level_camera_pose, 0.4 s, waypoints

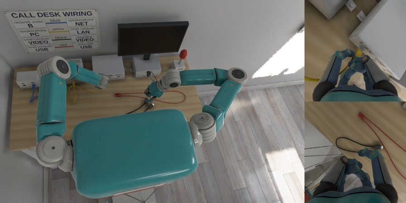R 120 1006 529, -47 88 -1, 88 47 3, 0, tips 0 13 105, 18 0 123, 0 -16 78, -18 0 123. L -146 1155 682, -10 87 49, -20 -50 84, 0, tips 0 -13 105, 11 0 122, 0 15 79, -11 0 122. Base. Camera 1196, 13 89 44, 99 -15 0
R530752382453588499588547503000t500500500i500500500m500500500r500500500 L463789420490587549480450584000t500500500i500500500m500500500r500500500 B500500500

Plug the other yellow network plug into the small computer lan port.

Rt500503497m500498501 L463788421498586550476451583000t500496497i481500488m500502500r519500488
